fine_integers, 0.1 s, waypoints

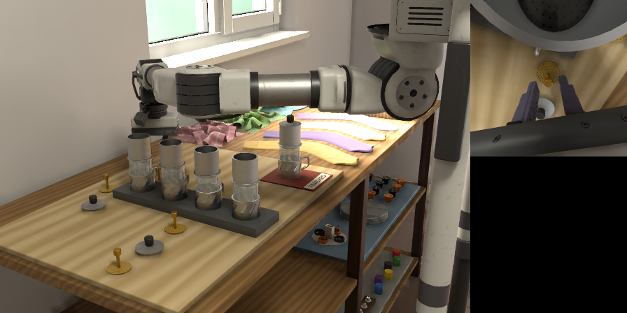R 838 -10 70, 0 0 -100, 86 52 0, 31. Base. Camera -31 996 540, 50 -80 -33, -85 -53 -2
83758,-1044,7012,-15422,-27355,-7,3080,0,0,0

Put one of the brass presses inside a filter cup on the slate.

83765,-1042,6013,-15419,-27314,-25,880,-12,-6,1
